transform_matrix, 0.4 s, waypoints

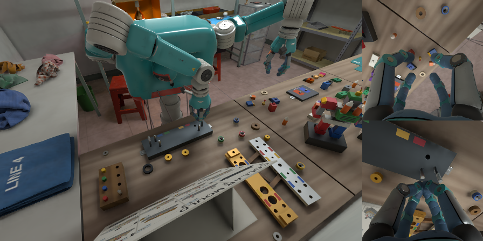R 321 59 101, 0 2 -100, 23 97 2, 0, tips 0 -6 124, 6 0 125, 0 6 124, -7 0 124. L 307 379 257, -1 0 -100, 0 -100 0, 40, tips 0 26 123, 27 0 123, 0 -27 123, -27 0 123. Base. Camera 803 -151 576, -71 19 -68, 29 96 -3
right matrix: -0.973 0.232 0.001 0.321 0.232 0.973 0.017 0.059 0.003 0.017 -1.000 0.101; gripper: 0.000; thumb: 0.000 -0.006 0.124; index: 0.006 0.000 0.125; middle: 0.000 0.006 0.124; ring: -0.007 0.000 0.124
left matrix: 1.000 0.000 -0.008 0.307 0.000 -1.000 0.002 0.379 -0.008 -0.002 -1.000 0.257; gripper: 0.040; thumb: 0.000 0.026 0.123; index: 0.027 0.000 0.123; middle: 0.000 -0.027 0.123; ring: -0.027 0.000 0.123
base: 0.000 0.000 0.000

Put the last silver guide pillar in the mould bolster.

right matrix: -0.964 0.266 0.000 0.331 0.266 0.964 0.017 0.040 0.004 0.016 -1.000 0.101; thumb: 0.000 -0.012 0.122; index: 0.010 0.000 0.122; middle: 0.000 0.010 0.121; ring: -0.011 0.000 0.121
left thumb: 0.000 0.027 0.124; index: 0.027 0.000 0.124; middle: 0.000 -0.027 0.124; ring: -0.027 0.000 0.124
